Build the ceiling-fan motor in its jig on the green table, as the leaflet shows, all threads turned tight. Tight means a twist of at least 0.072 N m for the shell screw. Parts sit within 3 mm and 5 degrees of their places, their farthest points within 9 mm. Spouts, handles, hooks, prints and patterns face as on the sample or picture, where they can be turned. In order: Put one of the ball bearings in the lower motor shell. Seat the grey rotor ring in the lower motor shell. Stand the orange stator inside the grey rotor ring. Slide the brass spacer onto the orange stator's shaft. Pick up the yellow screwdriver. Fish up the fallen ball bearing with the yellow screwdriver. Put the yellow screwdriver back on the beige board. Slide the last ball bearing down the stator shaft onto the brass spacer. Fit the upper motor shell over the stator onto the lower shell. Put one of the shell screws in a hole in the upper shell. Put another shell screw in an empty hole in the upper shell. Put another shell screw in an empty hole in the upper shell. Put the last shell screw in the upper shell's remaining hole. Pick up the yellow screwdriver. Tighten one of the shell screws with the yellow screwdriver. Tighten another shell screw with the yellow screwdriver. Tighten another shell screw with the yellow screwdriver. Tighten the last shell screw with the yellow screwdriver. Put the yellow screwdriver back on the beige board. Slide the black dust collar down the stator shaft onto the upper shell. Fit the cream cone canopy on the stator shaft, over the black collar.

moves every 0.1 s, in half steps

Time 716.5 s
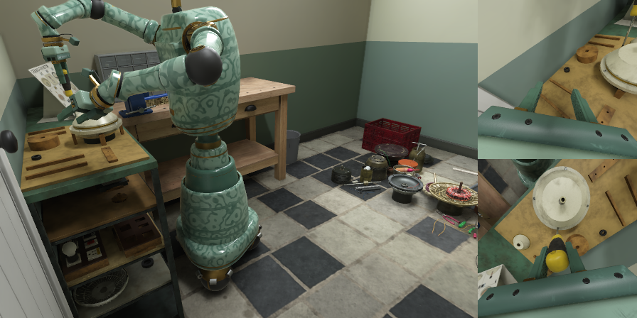C525 R329548541503600501521500402032e341481611 L362568473413548512534541584056e476526440

R500498500500388500500
R500500500500386500500
R501500502500386500500
R501498502500384500500
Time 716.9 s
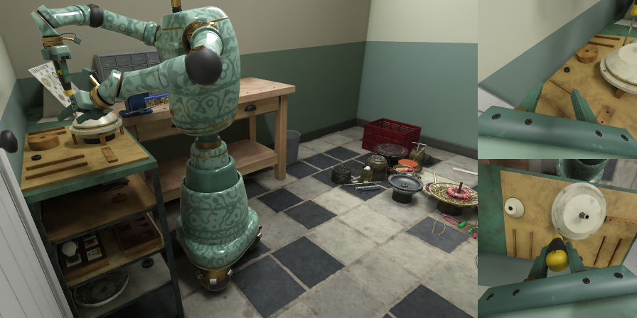C525 R329548541502600502588500452032e338489612 L362568473413548512534541584056e476526440

R500498500500384500500
R500500500500386500500
R503500500500386500500
R503500500500384500500
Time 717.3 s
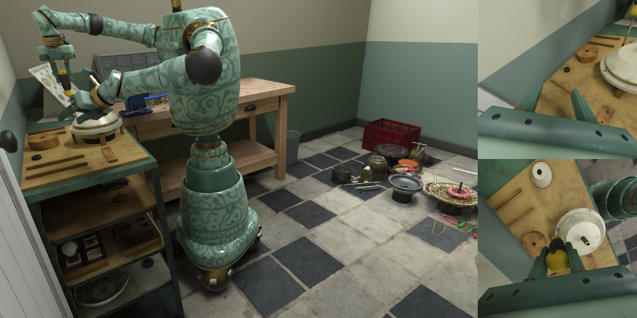C525 R329548541500600503593499537032e335498612 L362568473413548512534541584056e476526440

R501500502500384500500
R501500502500384500500
R500498500499384498500
R500498500499386498500
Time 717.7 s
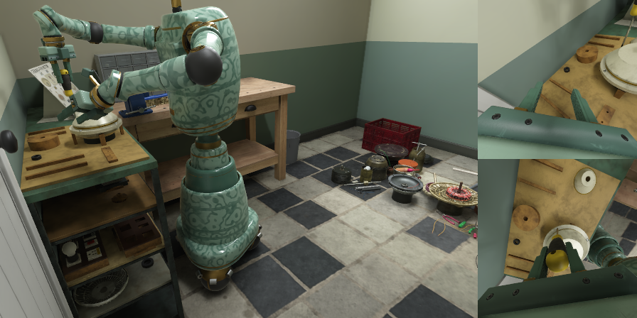C525 R329548541499600501541499591032e334507612 L362568473413548512534541584056e476526440

R501500502500386500500
R503500500500386500500
R503500500500384500500
R500498500500384500500e500526494
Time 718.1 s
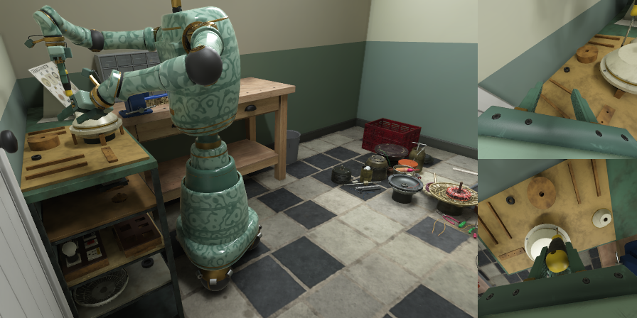C525 R329548541499600499447500585032e333515611 L362568473413548512534541584056e476526440

R500498500500386500500e500510497
R503498500500384500500e500502500
R503500500500384500500e500500503
R501502502499392498500e500506500
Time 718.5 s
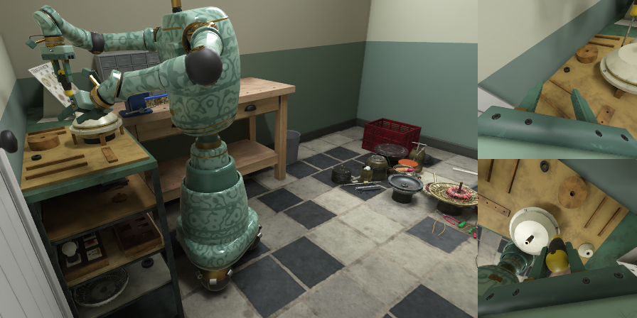C525 R329548541500600499403500525032e333516610 L362568473413548512534541584056e476526440

R500508500499434498500
R500514500500476500500
R501510502
R501508502
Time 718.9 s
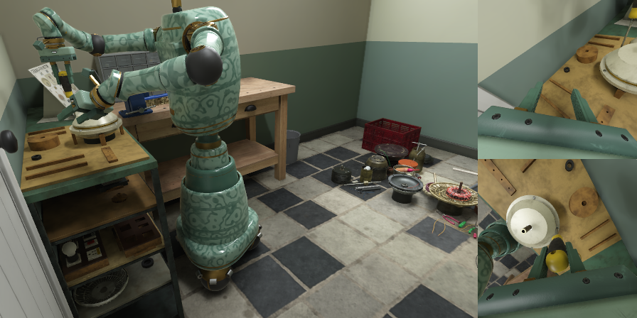C525 R329550541501600498401501484032e333519610 L363568473413548512534541584056e476526440

hold
hold
R500508500500550500500
R501508502500598500500
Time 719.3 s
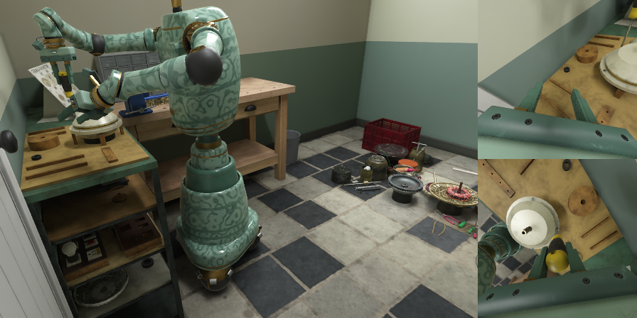C525 R329550541501600498400501498032e333517611 L363568474413548512534541584056e476526440

R500508500500616500500
R500508500502620499500
R500508500502620499500
R500508500500620500500
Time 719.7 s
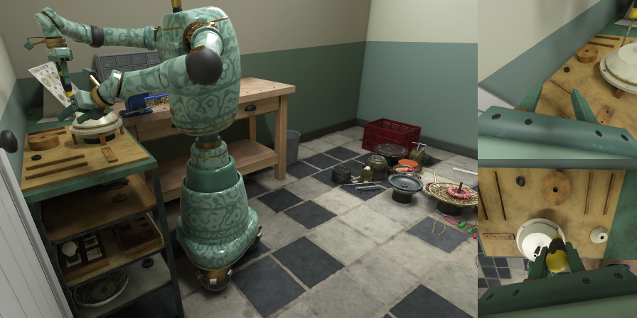C525 R329550541500600499434501575032e333508613 L363568473413548512534541584056e476526440

R498508501501620502500
R498508501501620502500
R498508501503622500500
R498508501503622500500
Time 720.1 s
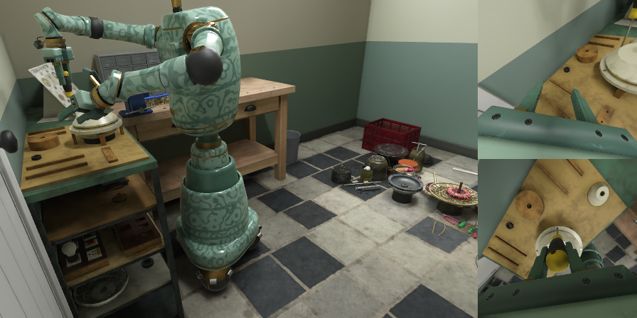C525 R329550541499600500517500599032e335499613 L363568473413548512534541584056e476526440

R497508503503620500500
R498508504503620500500
R498508504503620500500
R498508504503620500500
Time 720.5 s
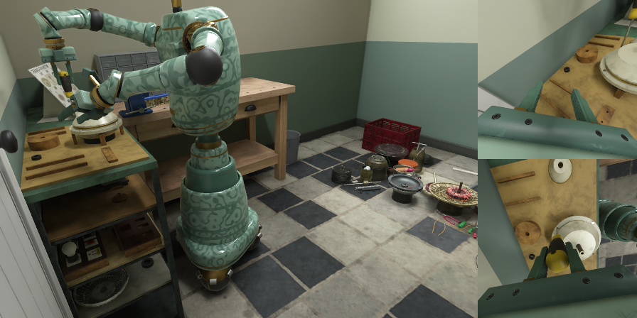C525 R329550541500600501587500550032e337491612 L363568473413548512534541584056e476526440

R500508503503620500500
R500508503503620500500
R500508503504620499500e519462486
R498508504503622497500e515472490
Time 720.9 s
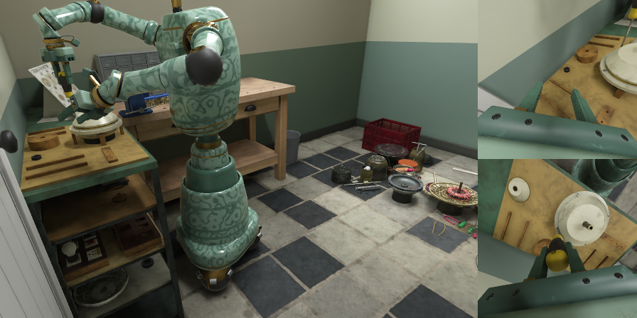C525 R329550541501600501593500464032e340483611 L363568473413548512534541584056e476527440

R500508506503620497500e506488495
R500508506502620499500e498502501
R501508504502620499500e497504500
R501506504503612497500e500500500
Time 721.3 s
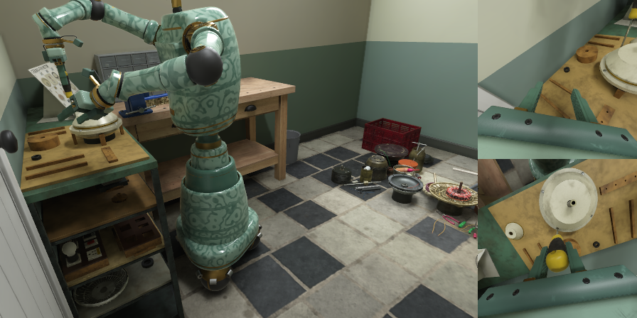C525 R329550541502600500542499409032e341481611 L363568473413548512534541584056e476526440

R500498503503570497500
R501488504503520497500
R503486503502458499500
R501492502500410500500
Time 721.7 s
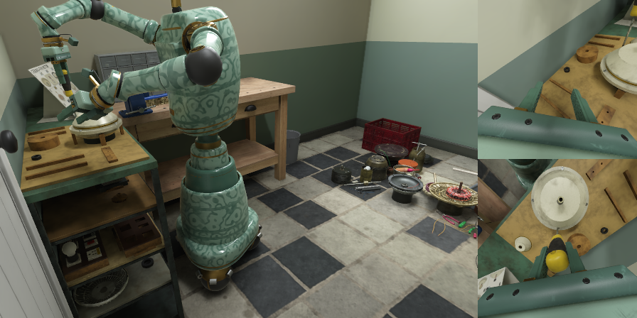C525 R329549541503600501516501401032e341481611 L362568473413548512534541584056e476526440

R500498500500388500500
R500500500500384500500
R500500500500386500500
R501500502500386500500
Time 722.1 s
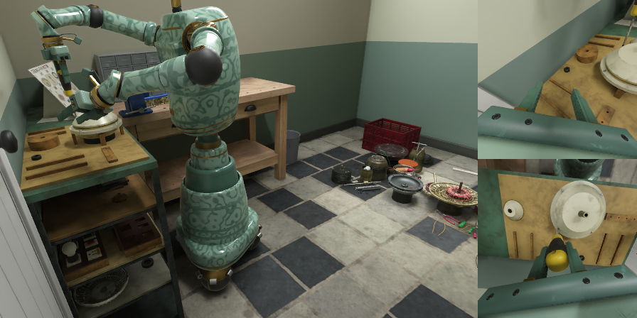C525 R329549541502600502579500438032e338490612 L362568473413548512534541584056e476526440

R501500502500384500500
R501500502500384500500
R503498500500384500500
R500498500500384500500
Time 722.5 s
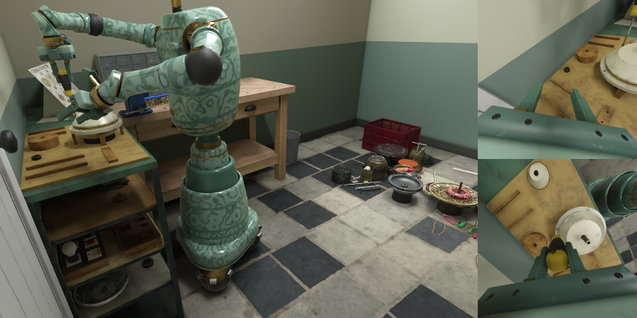C525 R329548541500600502598499521032e335498612 L362568473413548512534541584056e476526440

R500500500500386500500
R501500502500384500500
R501498502500386500500
R502498499500386500500
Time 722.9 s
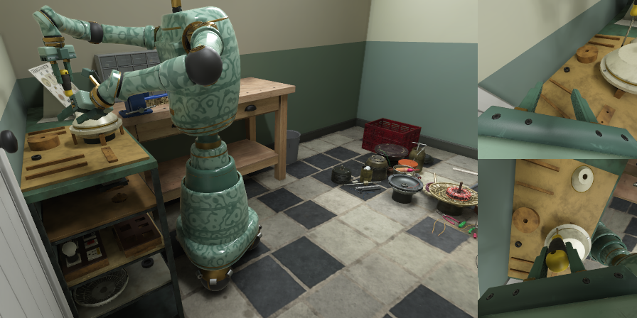C525 R329548541499600501537499593032e334506612 L362568473413548512534541584056e476526440

R502500499500384500500
R501500502500384500500
R501500502500384500500
R503498500500384500500e500526494
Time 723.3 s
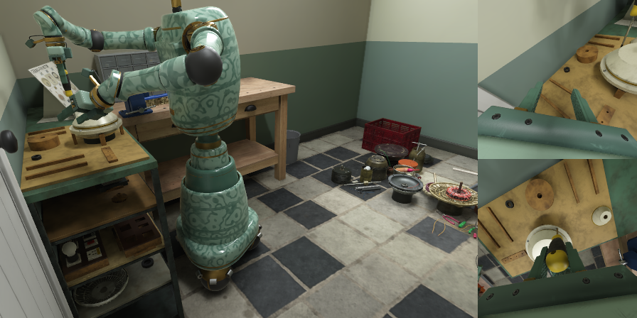C525 R329548541499600499452500588032e333515611 L362568473413548512534541584056e476526440

R503498500500384500500e500510497
R503498500500386500500e500502503
R501500502500384500500e500504500
R500504500500392500500e500506500
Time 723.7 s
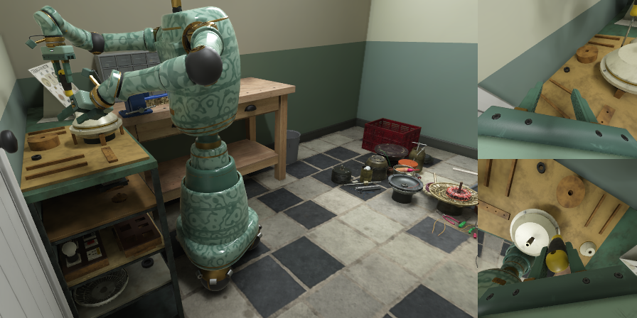C525 R329548541500600498402500519032e333517610 L362568473413548512534541584056e476526440

R500510500500434500500
R501514502500476500500
R501510502500496500500
hold
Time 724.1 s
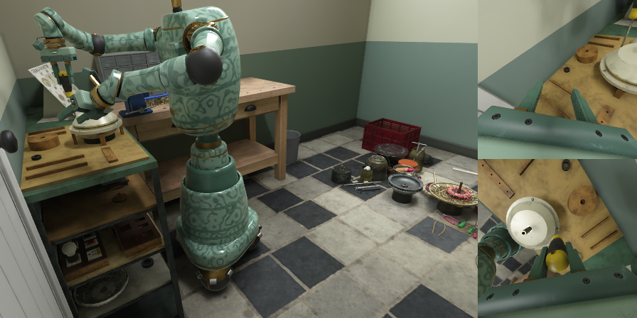C525 R329550541500600498401500490032e333518611 L363568474413548512534541584056e476526440

hold
R500508500502550499500
R500508500500600500500
R500508500500618500500
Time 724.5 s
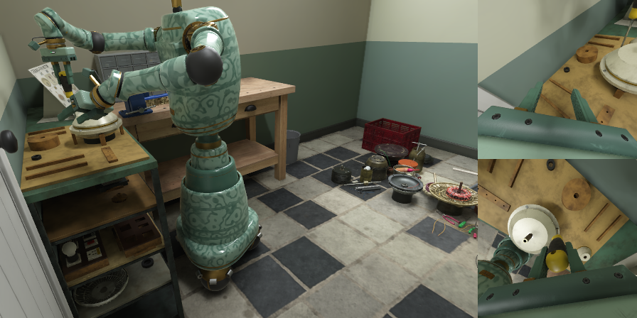C525 R329550541500600498403500525032e333515612 L363568474413548512534541584056e476526440

R498508501500618500500
R498508501500620500500
R498508501500622500500
R498508501501620502500
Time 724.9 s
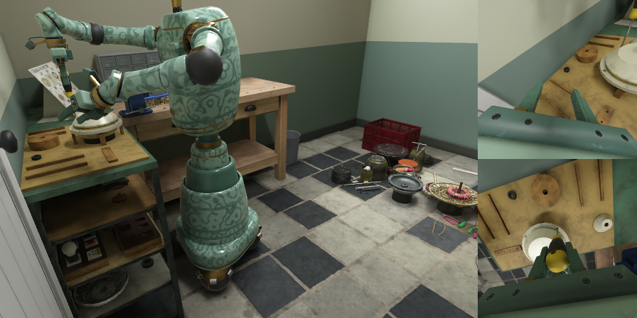C525 R329550541499600499448501585032e334506613 L363568474413548512534541584056e476526440

R498508501503618500500
R498508501503622500500
R498508501503622500500
R498508501503620500500
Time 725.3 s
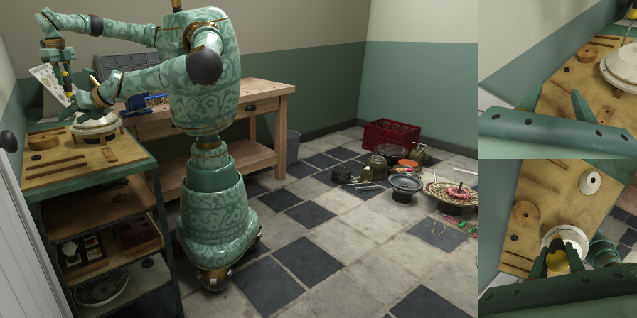C525 R329550541499600501543500590032e335497613 L363568473413548512534541584056e476526440

R498508504503620500500
R498508504503620500500
R498508504503620500500
R500508503503620500500
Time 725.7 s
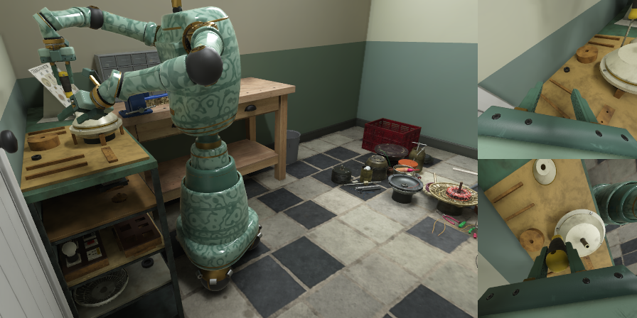C525 R329550541500600501597499524032e338489612 L363568473413548512534541584056e476526440

R500508503504620499500
R500508503504620499500
R500508506504620499500
R500508506502620499500e506488498
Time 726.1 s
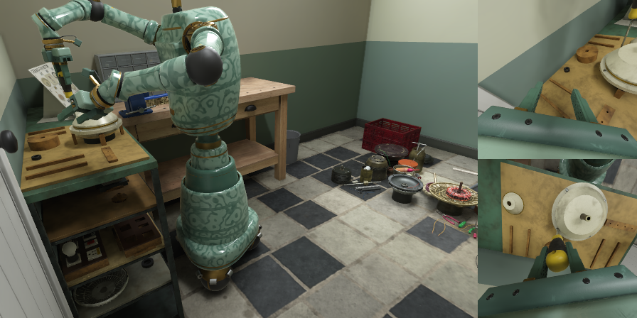C525 R329550541502600501580499440032e341481610 L363568473413548512534541584056e476526440

R500508506502620499500e495508504
R501508504503620497500e496508501
R501506504503612497500e500500500
R501498504502572499500
